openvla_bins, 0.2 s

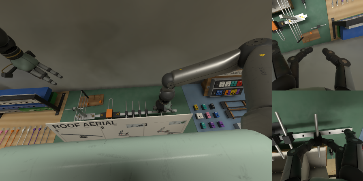R 174 135 720, 7 52 85, 100 -8 -3, 15, tips 0 -16 144, 23 79 145, 0 16 146, -23 86 142. L -506 -72 552, 0 52 85, -96 -23 14, 26, tips 0 23 144, 23 -102 129, 0 -21 147, -23 -102 129. Base. Camera 847, 0 -52 -85

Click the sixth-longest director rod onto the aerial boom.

128 129 131 128 128 128 0 128 128 128 128 128 128 128 128 128 128 128 128 128 128 128 128 128 128 52 128 128 128 128 128 128 128 128 128 128 128 128 128 128 128
